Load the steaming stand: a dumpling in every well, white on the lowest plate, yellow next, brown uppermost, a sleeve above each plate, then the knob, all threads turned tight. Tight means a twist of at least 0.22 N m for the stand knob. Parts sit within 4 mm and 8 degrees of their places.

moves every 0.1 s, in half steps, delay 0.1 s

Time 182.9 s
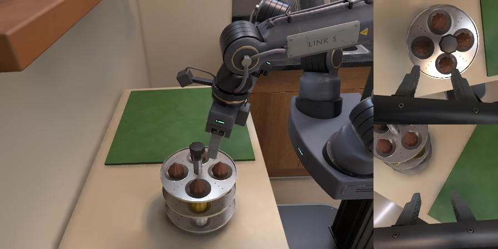C535 R530605440457587474448500585048e596526518 L507601378486599508525496597050e590531370

R526506544504506495500 L465508535492476480500
R514502521 L475504525492482485500
L484502516495490490500
L495500509
L501500503500498500500
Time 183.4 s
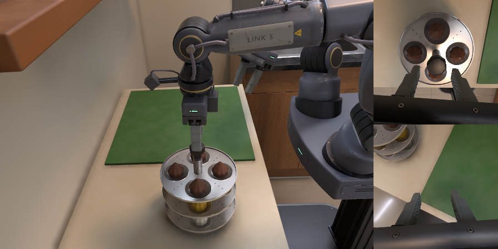C535 R534606448459588477451500587048e601526521 L499603385500600500509500600050e576535374

hold
L502498501
L502502501
L502516501
L503530499
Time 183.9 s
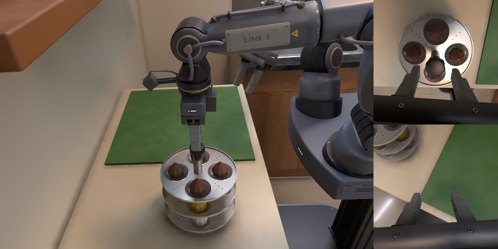C535 R534606448459588477451500587048e600526521 L499603385500600500508500600050e577535374

L503536499
L502532501
L502520501
L502512501
hold
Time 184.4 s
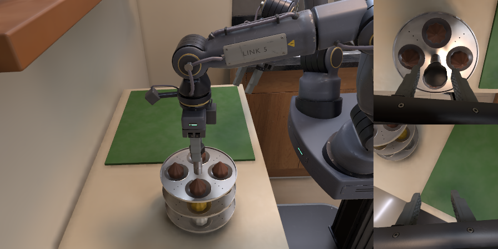C535 R534606448459588477451500587048e600526521 L499612385500600500508500600050e575536374

hold
L502498501500500500460
L502498501500500500460
L502498501500500500460
hold
L502498501500500500460
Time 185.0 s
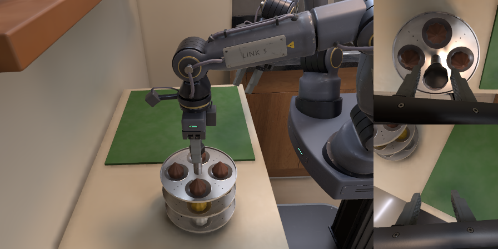C535 R534606448459588477451500587048e600526521 L499612385500600500508500600036e575536374

hold
hold
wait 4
L502498501500542500500
L502500501500584500500
L502500501500598500500
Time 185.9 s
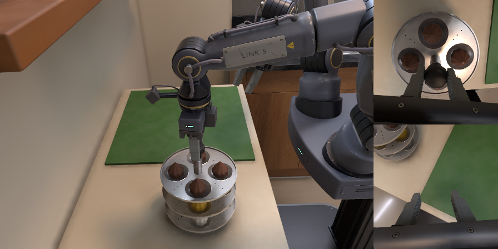C535 R534606448459588477451500587048e600526521 L499612385500600500537500593034e575536373

L502500501500600500500
L502500501500600500500
L503500499500600500500
L503500499499600502500
L503500499499600502500
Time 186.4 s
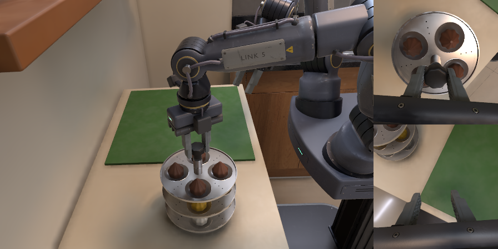C535 R534606448459588477451500587048e600526521 L499612385500600500594500534034e574538370

L503500499500600500500
L502500501499602502500
L502500501499600502500
L502500501500598500500
L502500501499600502500
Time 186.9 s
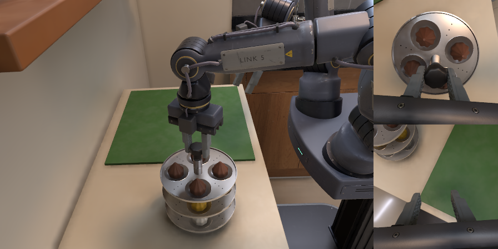C535 R534606448459588477451500587048e600526521 L499612385500600500583500444034e574539366

L502500501499600502500
L502502501500600500500
L502502501500592500510
L502502501500558500500
hold
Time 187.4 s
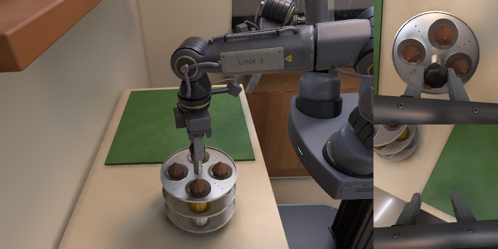C535 R534606448459588477451500587048e600526521 L499612385500600500510500401035e573542363

L502500501500504500500
L502498501500494500500
L502496501500456500500
L501496503500416500500e502496507
L503496503499400502500
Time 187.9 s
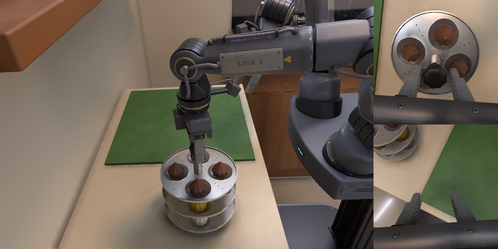C535 R534606448459588477451500587048e600526521 L499613385501600500528500404044e573542363

L504496501500398500500
L502498501500396500500
L502498501500396500500
L502498501500396500500
L502498501500394500500
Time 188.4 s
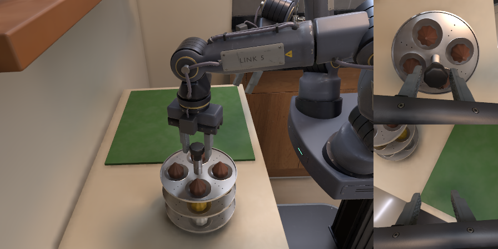C535 R534606448459588477451500587048e600526521 L499612385500600500597500478044e574539367

L502498501500396500500
L502498501500396500500
L502498501500396500500
L501498503500394500500
L502498501500394500500
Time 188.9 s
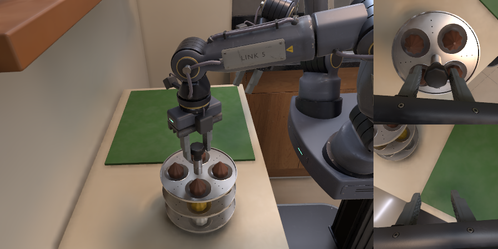C535 R534606448459588477451500587048e600526521 L499612385500600500574500568044e574537371

L504498501500394500500
L504498501500398500500
L502498501500396500500
L502500501500396500500
L501500503500396500500
